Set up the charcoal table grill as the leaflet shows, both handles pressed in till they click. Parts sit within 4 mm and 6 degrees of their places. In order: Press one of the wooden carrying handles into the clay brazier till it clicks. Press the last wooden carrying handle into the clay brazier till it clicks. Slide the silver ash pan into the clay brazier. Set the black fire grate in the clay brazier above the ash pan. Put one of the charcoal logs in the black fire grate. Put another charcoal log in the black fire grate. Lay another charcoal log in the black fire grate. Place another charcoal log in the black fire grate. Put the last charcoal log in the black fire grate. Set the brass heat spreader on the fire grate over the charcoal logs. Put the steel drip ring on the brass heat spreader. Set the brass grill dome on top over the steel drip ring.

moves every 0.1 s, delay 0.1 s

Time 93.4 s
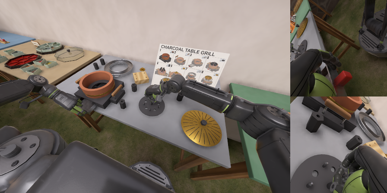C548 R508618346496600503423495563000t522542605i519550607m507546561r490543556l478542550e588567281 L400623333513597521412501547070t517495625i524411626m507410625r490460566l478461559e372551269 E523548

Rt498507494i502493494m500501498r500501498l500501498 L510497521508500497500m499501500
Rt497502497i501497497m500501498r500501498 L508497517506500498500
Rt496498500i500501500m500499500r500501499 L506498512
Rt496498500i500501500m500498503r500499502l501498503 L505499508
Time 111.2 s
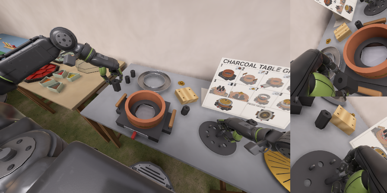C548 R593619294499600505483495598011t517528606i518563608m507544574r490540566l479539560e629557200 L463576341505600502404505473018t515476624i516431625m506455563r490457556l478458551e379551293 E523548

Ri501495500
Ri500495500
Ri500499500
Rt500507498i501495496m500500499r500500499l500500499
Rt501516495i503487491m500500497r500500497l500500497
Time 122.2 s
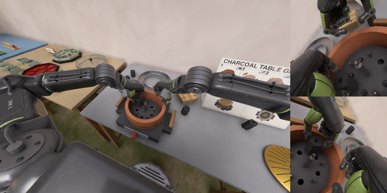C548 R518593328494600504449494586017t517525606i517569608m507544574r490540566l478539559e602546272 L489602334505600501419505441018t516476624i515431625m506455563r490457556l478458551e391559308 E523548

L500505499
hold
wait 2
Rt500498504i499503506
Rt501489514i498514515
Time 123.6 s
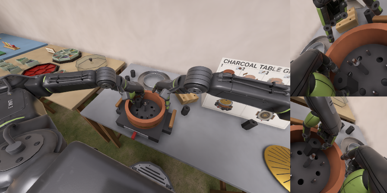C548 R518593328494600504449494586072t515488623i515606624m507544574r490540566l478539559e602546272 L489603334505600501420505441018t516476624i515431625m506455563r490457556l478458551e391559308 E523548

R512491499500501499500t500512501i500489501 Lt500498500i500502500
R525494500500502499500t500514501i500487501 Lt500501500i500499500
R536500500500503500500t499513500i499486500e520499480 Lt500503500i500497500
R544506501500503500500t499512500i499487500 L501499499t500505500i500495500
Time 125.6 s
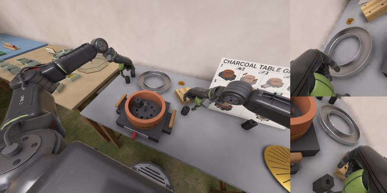C548 R559607330498600505460495591034t515513625i515580625m506544574r490540566l479539560e621554248 L470597387505600501410505457033t515486624i515420626m506457574r490460566l478461560e403560319 E523548

L485518539502504500500
L490517527501503501500
L494514515501502501500
L497506506
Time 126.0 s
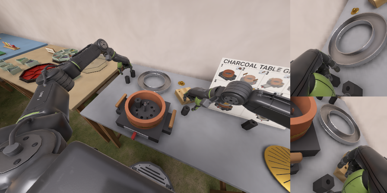C548 R559607330498600505460495591034t515513625i515580625m506544574r490540566l479539560e621554248 L465606402505600501408505462033t515486624i515420626m506457574r490460566l478461560e414563325 E523548

L499500500
hold
R501499499
R501500499 L500500499
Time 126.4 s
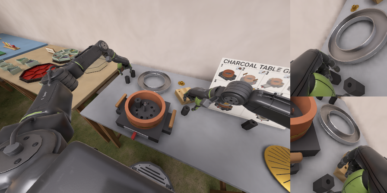C548 R559607330498600505460495591034t515513625i515580625m506544574r490540566l479539560e621554248 L464607403505600502408505462033t515486624i515420626m506457574r490460566l478461560e414563325 E523548

R501505499 L500505499
R501511499 L501511498
R501516499500501500500 L501516498
R501519498t499506500i500494500 L501519499t500494500i500506500
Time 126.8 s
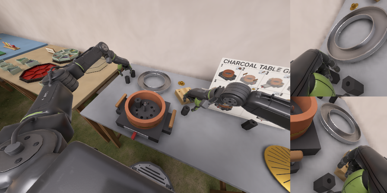C548 R560610330498600505460495591034t515513625i515580625m506544574r490540566l479539560e621556248 L464611403505600502408505462033t515486624i515420626m506457574r490460566l478461560e414565325 E523548

R500516499t500505500i501496500 L500517499t500496500i500504500
R500512499t501519497i502481497m500500498r500500498l500501498 L500512499t501481497i501519497m500500498r500500498l501500498
Rt500504500i500495500m500499500r500500499l501500500 L500505498t500496500i500506500m500500501r500500501l501500500
R501501498t500503500i500497500 L501500498t500497500i500504500m500500501r500500501
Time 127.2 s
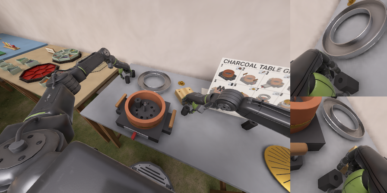C548 R560617330498600505460495592018t516524624i516569624m506544573r490540565l478539559e621559248 L464618403505600502408505462018t516476624i516431625m506457573r490460565l479461559e415568324 E523548

Rt500509498i500492499m499500500 Lt500492499i501510498m500500501r500500501
Rt502529491i503473491m500500497r500500498l500500498 Lt502474492i503526491m500500497r500500497l500500498
Rt505542481i507460481r500500497 Lt504464486i506535485
Rt504538484i507463483m500500497l501500497 Lt503469489i505529488m500500497r500500497l501500497
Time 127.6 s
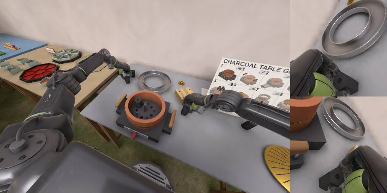C548 R560617330498600505460495592016t515526624i515568625m506543572r490540564l479539558e621559248 L464618403505600502408505462016t515476624i515432625m507457572r490460564l479461558e415568324 E523548

Rt503534487i506466486m500500497r500500497l501501497 Lt503472491i505528490m500500497r500500497l501499497
Rt502529490i505471489m500500497r500500497 Lt502477493i504524492m500500497r500500497
R500498499t502522493i504477493m500500497l500500498 Lt501483496i503517496m500500497r500500497l500500498
R500492499t501515496i502484496m500500497r500500497l500500498 Lt501488497i502512497m500500497r500500497l500500498
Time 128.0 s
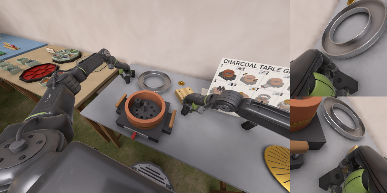C548 R560617330498600505460495592015t515526624i515568625m506543568r490540561l479540555e621559248 L464618403505600502408505462016t515475624i515432625m507457569r490460561l479460555e415568324 E523548

R500483499t501511498i502489498m500500497l500500498 Lt500492498i502509498m500500497l500500498
R497471498500502500500t501507498i501492498m500500497r500501497l500501498 Lt500494499i501507499m500500497r500499497l500499498
R492462497500504500500t501506499i501493499l500501498 Lt500495499i500506499m500499498r499499499
R485458496500505500500i501494499m500501498 Lt501492499i501509498l500499499
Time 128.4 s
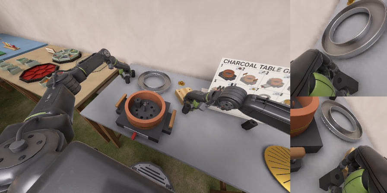C548 R559610330498600505462495592017t515525624i515569625m506543565r491540558l479540553e621556248 L464618403505600502408505462017t515476624i516432625m507457565r491460558l479460553e415568324 E523548

R478458496500506500500t501510498i501491498r499501499l500501499e491475514 Lt501491498m500499499r499499499l500499499
R470460496500506500500t501514497i501487497m500501499e487475520 Lm500499499e500496500
R464465494499505500500r499501499e482478524 Lt500492498i501508498r500499499l500499499
R460470494499505500500t501514497r500502499 Lt500490498i501510498r500498499
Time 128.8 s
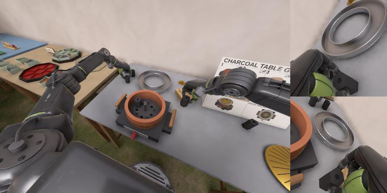C548 R547590329498600505471495595017t515525624i515569625m506544563r490542557l478541551e615543257 L464617403505600502408505462018t515476624i515432625m507455564r490458557l478459552e414566325 E523548

R457478493499506500500t501513497 Lt501489498i501511497m500500499
R455484493500506500500t501512497i502488497 Lt501487497i501512497
R454491494500505501500t501510498i502490498 Lt501488498
R456501494500505501500
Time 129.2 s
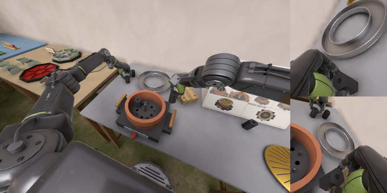C548 R528581326498600504479496598017t515525624i515569625m506545563r490543556l478541551e603537269 L464618403505600502408505462018t515476624i515432625m507455563r490457556l478458551e415566324 E523548

R461511494500505500500t501509498 Lt501489498i502511498
R473521495500504500500i501491498e475504519 Li502510498
R486526497500503500500 Lt501491498i502509498
R495524498501502501500 Lt501493498i501508498
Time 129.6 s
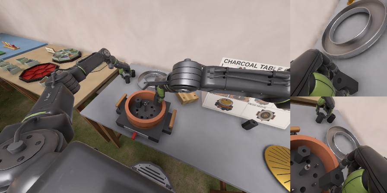C548 R513588325499600504486496599017t515525624i515569625m506545563r490543556l478541551e592538278 L464618403505600502408505462018t515476624i515432625m507455563r490457556l478458551e415567324 E523548

R500518498 Lt501494499i501507499m500500501
R501509499 Lr500500501l500500501
R501502499 Lt501490498i501509498
Lr500501500
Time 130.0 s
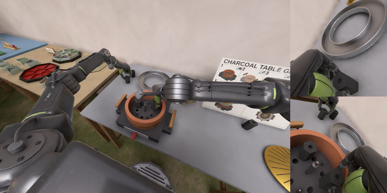C548 R512595325498600505487495599017t515525624i515569625m506545563r490543556l478541551e591542279 L464618403505600502408505462019t515477624i516432626m507455563r490457557l478458552e415567324 E523548

Lt501492499i501507498r500500499l501500499
Lt500493499i500506498l501500500
R501501499501501500500 Lt500494499r500500501
R501505499502502499500 Lt501491498i501508498r500500501
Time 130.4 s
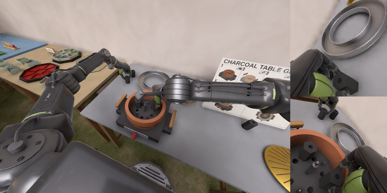C548 R512595325498600505488494599017t515525624i515569625m506545563r490543556l478541551e592542279 L464618403505600502408505462018t515477624i515432625m507455564r490457557l478458552e415567324 E523548

R501507499 Lt501488498i502511498
R500508499501500500500 Lt501486497i502513497r500500499l500500499
R501509499 Lt501486497i502514497m500500499
R501510498 Lt501488497
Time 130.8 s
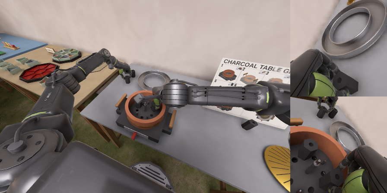C548 R512600325499600507488493599017t515525624i515569625m506545563r490543556l478541551e591545279 L464618403505600502408505462017t515476624i515432625m507455563r490457557l478458551e415567324 E523548

R501510499 Lt501489498i502512497r500499499
R500510499 Lt500491498i501510497
R500506499 Lt500492499i501508498
Lt500493499
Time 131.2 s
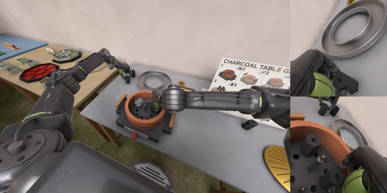C548 R512604325499600507488493599017t515525624i515569625m506545563r490543556l478541551e591548280 L464618403505600502408505462018t515476624i515432625m507455563r490457556l478458551e415567324 E523548

Rt501510498i501489497 Lt501491498i501509498
Rt501511498i501488497
Rt501508498i501491498 L500498499
Rt500503500i501497500 L500491498
